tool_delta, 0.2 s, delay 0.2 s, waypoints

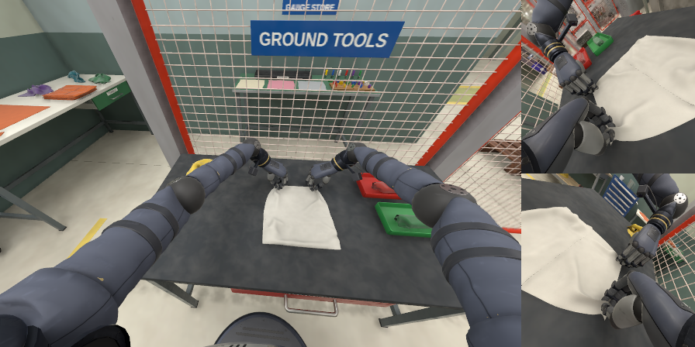R 239 583 493, -2 100 1, -100 -2 7, 0, tips 16 44 121, 21 57 125, 4 54 123, -13 53 122, -27 55 109. L 71 584 504, 2 100 0, -99 2 10, 0, tips 16 -45 121, 22 -56 125, 5 -56 124, -13 -53 122, -28 -55 109. Base. Head 5 45. Camera 1448, 0 71 71, 100 0 0

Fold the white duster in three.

R500500503501500500500t503525487i499481492m501492498r500497500l500498500 L500501503499500500500t503477488i497518493m500508497r500502500l500502500
